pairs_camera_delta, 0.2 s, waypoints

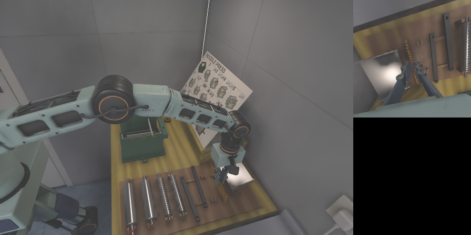R 167 242 737, -4 79 62, -96 14 -24, 13. Base. Camera 700, 4 -79 -62

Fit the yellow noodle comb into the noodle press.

position x=+0 y=+7 z=+6 rotation rx=+0.0 ry=+0.1 rz=-0.1 | base forward=+0 left=+0 turn_left=+0.0
